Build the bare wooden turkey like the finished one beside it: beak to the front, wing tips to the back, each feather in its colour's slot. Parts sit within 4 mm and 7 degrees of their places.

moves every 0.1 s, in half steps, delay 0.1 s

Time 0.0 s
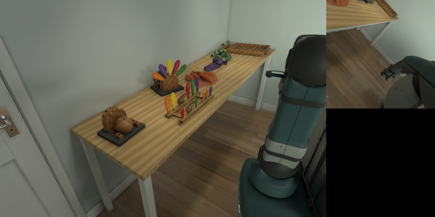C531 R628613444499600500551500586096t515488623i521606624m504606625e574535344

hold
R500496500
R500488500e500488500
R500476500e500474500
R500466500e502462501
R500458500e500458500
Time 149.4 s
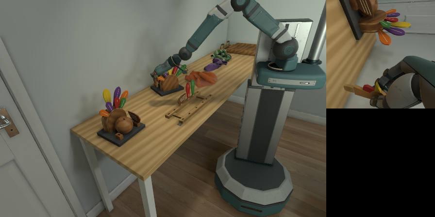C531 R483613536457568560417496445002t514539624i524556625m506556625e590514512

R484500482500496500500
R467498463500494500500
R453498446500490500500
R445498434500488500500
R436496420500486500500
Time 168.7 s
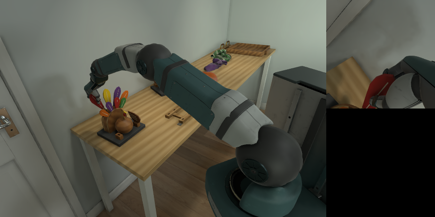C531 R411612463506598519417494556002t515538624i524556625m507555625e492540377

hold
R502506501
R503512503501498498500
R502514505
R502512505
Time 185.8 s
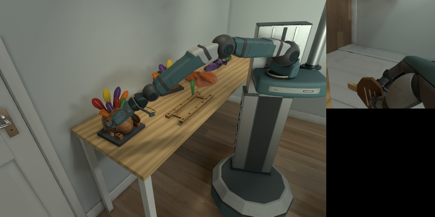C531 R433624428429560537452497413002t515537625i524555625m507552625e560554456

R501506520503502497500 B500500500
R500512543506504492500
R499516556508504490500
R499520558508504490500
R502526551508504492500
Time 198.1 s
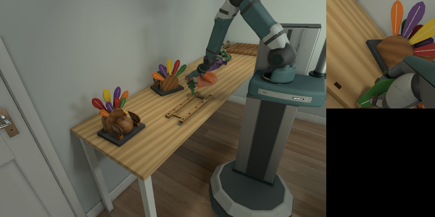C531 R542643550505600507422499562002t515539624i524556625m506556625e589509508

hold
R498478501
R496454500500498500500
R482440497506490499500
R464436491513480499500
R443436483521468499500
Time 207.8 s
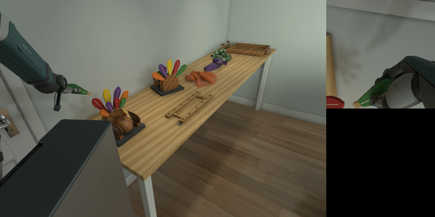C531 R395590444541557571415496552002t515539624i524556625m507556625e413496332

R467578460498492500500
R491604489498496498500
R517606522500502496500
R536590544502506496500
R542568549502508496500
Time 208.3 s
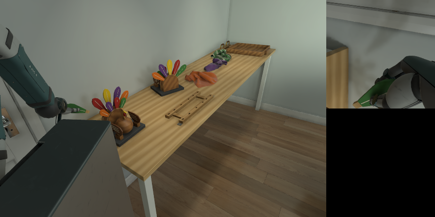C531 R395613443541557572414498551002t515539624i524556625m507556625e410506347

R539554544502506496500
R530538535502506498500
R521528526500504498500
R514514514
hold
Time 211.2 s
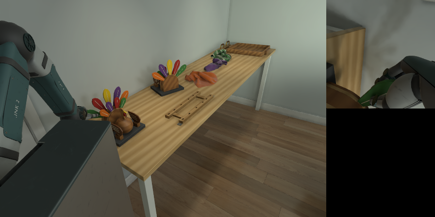C531 R406627456547554570417500556004t515538625i524557625m507556625e412520362

Rt500493500i500507500m500507500
hold
Rt500496500i500501500m500503500
hold
Ri500499500
hold
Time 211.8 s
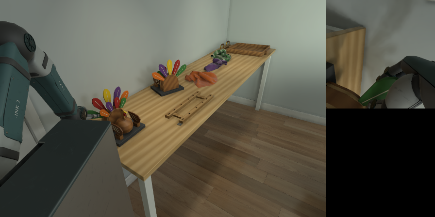C531 R406628456547554570417500556016t515531624i524562625m507563625e412520362

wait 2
R486484484498498502500t500498500i500502500m500502500
R472466465498496502500
R464450450500494502500
R465442442500494502500
R482430434500496502500
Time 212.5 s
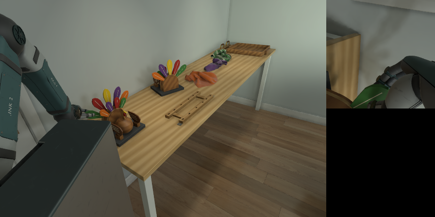C531 R400620448544555571415499553020t515529624i524564625m507564625e410510353

R499420428
R511420428
R516428436
R518440447
R515452458
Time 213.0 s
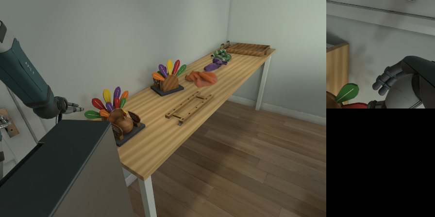C531 R400600430542555572414498552020t515529624i524564625m507564625e414494329

R511472476
R505490493
hold
hold
hold
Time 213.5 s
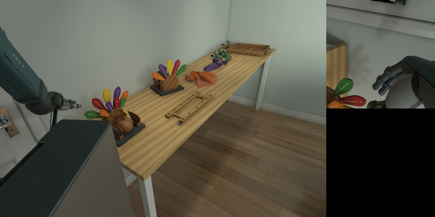C531 R402595426543555572415498552020t515529624i524564625m507564625e415492324

hold
hold
hold
hold
hold
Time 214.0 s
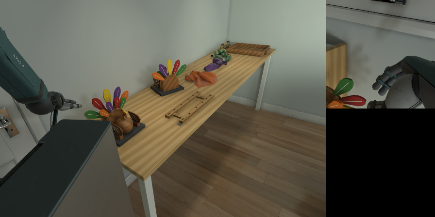C531 R402595426543555572415498552020t515529624i524564625m507564625e415492324

hold
hold
hold
hold
hold
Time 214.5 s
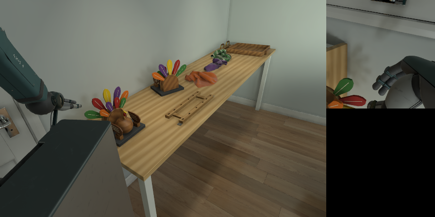C531 R402595426543555572415498552020t515529624i524564625m507564625e415492324

done
